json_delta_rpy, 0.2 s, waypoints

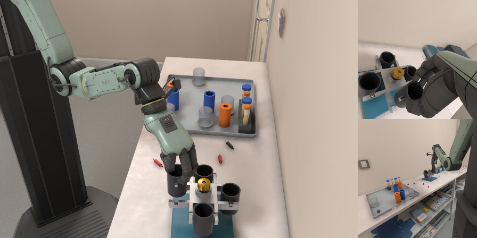R 693 167 190, 1 -2 -100, 100 5 1, 44, tips 20 23 149, 31 86 150, 8 87 150, -13 52 68. Base. Camera 1317 -233 883, -68 44 -58, 54 84 0

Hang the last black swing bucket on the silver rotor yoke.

{"arm": {"position": {"x": 0.7, "y": -0.3, "z": -23.8}, "rotation": {"roll": 0.8, "pitch": 0.8, "yaw": 0.5}, "grip": 0.26, "thumb": {"thumb_x": 1.1, "thumb_y": 17.9, "thumb_z": -3.2}, "index": {"index_x": -1.2, "index_y": -7.7, "index_z": -1.2}, "middle": {"middle_x": -0.2, "middle_y": -8.8, "middle_z": -2.5}, "ring": {"ring_x": 0.0, "ring_y": 0.1, "ring_z": 0.0}}, "base": {"forward": 0.2, "left": 0.0, "turn_left": 0.0}}
